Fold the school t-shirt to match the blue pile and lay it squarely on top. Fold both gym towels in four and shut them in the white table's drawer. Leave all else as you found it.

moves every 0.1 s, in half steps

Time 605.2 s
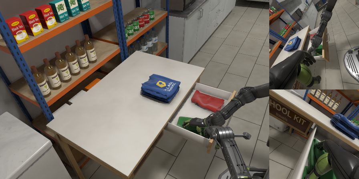C540 R563783471477597500422482560096t516474617i521606624m504608625r487607622l472601604e656738504 L578730411500600500492500400049t515485624i521421625m504421625r487421622l473419609e578683313

R506498498497496500500t498505503
R508500497496496498500t500506503
R506502498498498497500t500508504
R507502500499498498500t499508503m500498500
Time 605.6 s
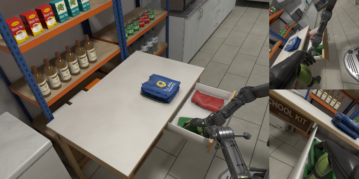C540 R564784471479598498420484558096t516480620i521606624m504608625r487607622l472601604e656737504 L578730411500600500492500400049t515485624i521421625m504421625r487421622l473419609e578683313

R507502500499496498500t499509503
R509504498499496498500t499510503m500498501
R508502497499498498500t499509503m500498501
R508502497499498498500t499508502
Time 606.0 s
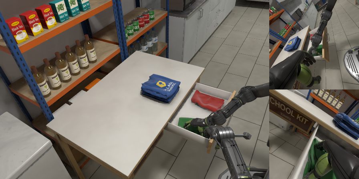C540 R565784470480598496419486557096t516488623i521606624m504607625r487607622l472601604e657737505 L578730411500600500492500400049t515485624i521421625m504421625r487421622l473419609e578683313

R506504498499496498500t499507502
R507504500499496498500
R509502498500496497500t498504501
R509504498m500497500
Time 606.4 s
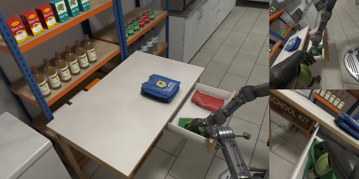C540 R566784469482598495417488554096t516493624i521606624m504607625r487607622l472601604e657737506 L578730411500600500492500400049t515485624i521421625m504421625r487421622l473419609e578683313

R509504496499498498500
R512504493t498500499
R515504494
R515504494t499497499
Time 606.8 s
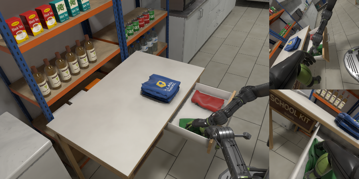C540 R568784468482598494417488554096t514495624i521606624m504607625r487607622l472601604e658737506 L578730411500600500492500400049t515485624i521421625m504421625r487421622l473419609e578683313

R512502496t500497499m500497501r500499500
hold
R504504499t501499499i501500500
Rt501499500
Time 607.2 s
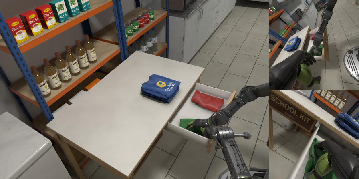C540 R569784468482598495417488554096t515493623i521606624m504606625r487607621l472602604e659738506 L578730411500600500492500400049t515485624i521421625m504421625r487421622l473419609e578683313

hold
Rt501500500
Rt501500500
hold
hold
Rt501500500
Ri500502499
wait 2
Ri500503499
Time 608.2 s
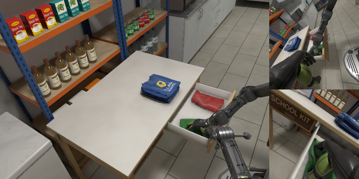C540 R569784468482598495417488554096t516492623i521604625m504606625r487607621l472602604e659738506 L578730411500600500492500400049t515485624i521421625m504421625r487421622l473419609e578683313

Rr500499501
hold
Ri500502499
Rm501498501
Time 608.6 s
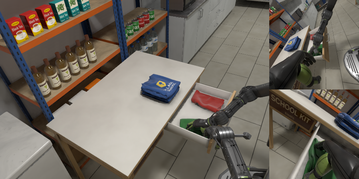C540 R569784468482598495417488554096t516492623i521606624m504606625r488607622l472602603e659738506 L578730411500600500492500400049t515485624i521421625m504421625r487421622l473419609e578683313

hold
Rt501500500
Rm500498500r500499500
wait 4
Rm500499500
Ri499504498
hold
hold
Ri500504498r500500499
hold
Ri501504498
Rm499499501
Rr500499501
hold
hold
Rm500498500
Ri501505497
hold
Ri501506497
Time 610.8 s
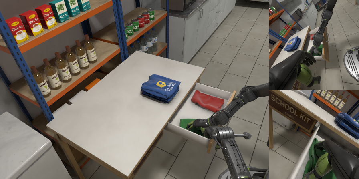C540 R569784468482598495417488554096t516492623i521606624m504606625r488607621l472603603e659738506 L578730411500600500492500400049t515485624i521421625m504421625r487421622l473419609e578683313

hold
Rt500499500
Rr499499501
Ri500505497
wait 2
Rt499500500i500501500r500499500
Ri500499501
hold
Rt500501500i500498501
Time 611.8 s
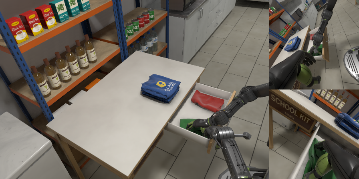C540 R569784467482598495417488554096t516492623i521606624m504606625r487607622l472603603e659738506 L578730411500600500492500400049t515485624i521421625m504421625r487421622l473419609e578683313

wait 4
Rm500499501
Rr501499500
hold
Ri500499500
Rr500499500
hold
Rm500499500
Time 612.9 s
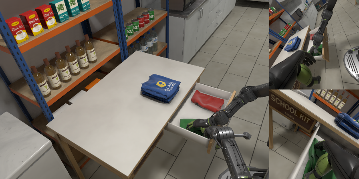C540 R569784467482598495417488554096t516492623i521605624m504606626r488607621l472603603e659738506 L578730411500600500492500400049t515485624i521421625m504421625r487421622l473419609e578683313

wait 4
Ri500499500
Rr499499500
Ri500498501m501499500
Ri500497501
Ri500495501
Ri500495501
Ri500495501
Rt499501501i500495502m500499500r500499501
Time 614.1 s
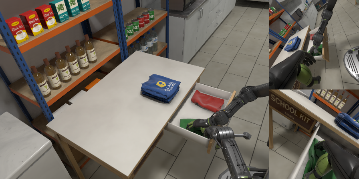C540 R569784467482598495417488554096t516492623i521601625m504606625r487607621l472603603e659738506 L578730411500600500492500400049t515485624i521421625m504421625r487421622l473419609e578683313

Ri500494502
hold
Rt499500500
Rt499500499
hold
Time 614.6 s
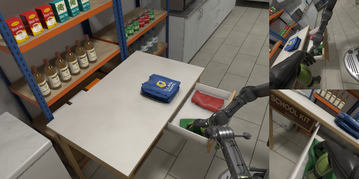C540 R569784467482598495417488554094t516493624i521598626m504606625r487606622l472603603e659738506 L578730411500600500492500400049t515485624i521421625m504421625r487421622l473419609e578683313

Ri499498500
hold
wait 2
R501504502r501500500
R498504504t501500500
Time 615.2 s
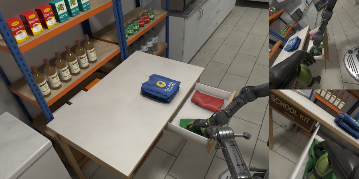C540 R569784468482598495417488554094t515492623i520597626m504606625r487606622l472603603e659738506 L578730411500600500492500400049t515485624i521421625m504421625r487421622l473419609e578683313

R496504508
R491504512i500498501m500501500
R489504516i500498501r499500500
R488504517m499501500
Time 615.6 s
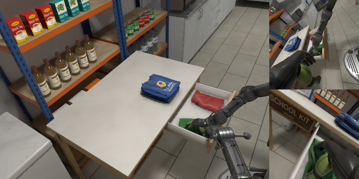C540 R567784469482598495417488554094t516492623i520596627m504605625r488607622l472603603e658737506 L578730411500600500492500400049t515485624i521421625m504421625r487421622l473419609e578683313

R488506517t499500500m499501500
R486506518i500500499
R486504518i501501499m499502500r500501499
R486506518i501502499
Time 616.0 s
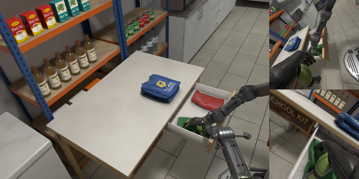C540 R564784472482598495417488554094t516492623i520596626m504605625r487606622l472603603e657736506 L578730411500600500492500400049t515485624i521421625m504421625r487421622l473419609e578683313

R488506517i501500500
R489504516i500498501
R491504514t499501500
R491504512m500502501
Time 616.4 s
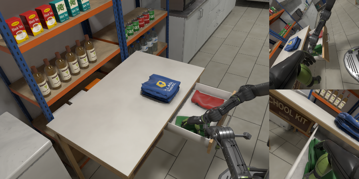C540 R561784475482598494417488554095t516491623i521597626m504606625r488607621l472603603e656735507 L578730411500600500492500400049t515485624i521421625m504421625r487421622l473419609e578683313

R494506509
Rt499500500i500499500r499500501
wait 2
Rt498501500m499501499
hold
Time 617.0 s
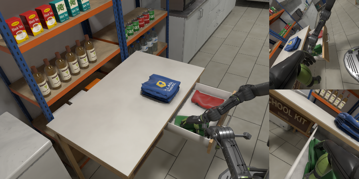C540 R560784476482598495417488554095t516491623i521597626m504606626r487607622l472603603e655735507 L578730411500600500492500400049t515485624i521421625m504421625r487421622l473419609e578683313

R501498502500500500500
R501494502
R502490503499500498500i501499500
R504482502t500498501
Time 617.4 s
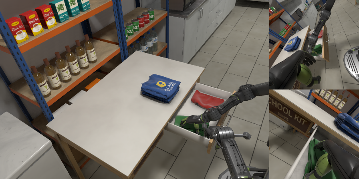C540 R560783476482598495417488554095t514492623i521597626m504607625r487607622l472603603e655735507 L578730411500600500492500400049t515485624i521421625m504421625r487421622l473419609e578683313

R503474500t501496501r501500500
R503470500t501496500i500504500
R503468500502504503500i500509498m501499500
R508470497505508506500
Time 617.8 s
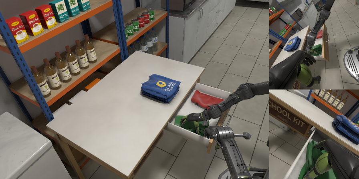C540 R560777476482598495417487555096t515488623i521601626m503607625r488607622l472603603e655734508 L578730411500600500492500400049t515485624i521421625m504421625r487421622l473419609e578683313

R513474490506510508500
R513480490506508508500i500504499
R512486493505508506500
R509492496
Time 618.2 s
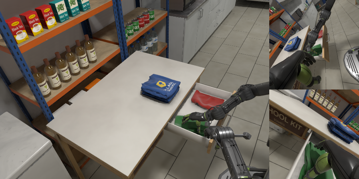C540 R562773475476597501422481559096t515488623i521605625m504606625r488607622l472603603e656735507 L578730411500600500492500400049t515485624i521421625m504421625r487421622l473419609e578683313

R505496496501502502500
hold
hold
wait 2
R505498496t500514501i500486501m500489500r500489500l500491504
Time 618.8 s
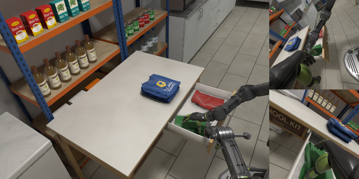C540 R563773474476597501423480560096t515488623i521606624m504606625r488607622l472603603e656736506 L578730411500600500492500400049t515485624i521421625m504421625r487421622l473419609e578683313

R507498492t500515501i500485501m500488500r500488500l500490505
R508498491t500514501i500487500m500488500r500489499l500489505
R508498491i500489500m500488500r500490500l500487502e498498501
R508498494501500502500i500488500m500488500r500489500
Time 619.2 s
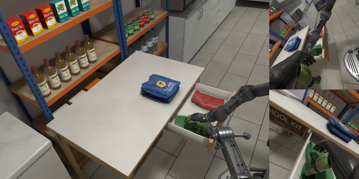C540 R564773472476597501423480560071t515505626i521589625m504592625r488593621l472589609e656736506 L578730411500600500492500400049t515485624i521421625m504421625r487421622l473419609e578683313

R506498495t500501498i500495500m500488500r500488500l500495500
R506500495t500509499i500495500m500495500r500490500l500498500
R506498495t500511500m500495500r500495500l500499500
R506498495t500508500i500494500m500498500r500497500
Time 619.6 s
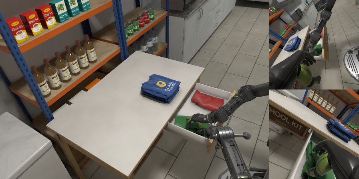C540 R565773471475597502423479560055t515511624i521580625m504581625r488580622l473582609e656736506 L578730411500600500492500400049t515485624i521421625m504421625r487421622l473419609e578683313

R505498496501502502500i500499500m500497500
Rt500509499i500495499m500497499
R504500499t500501500i500501500m500499500
R504506499
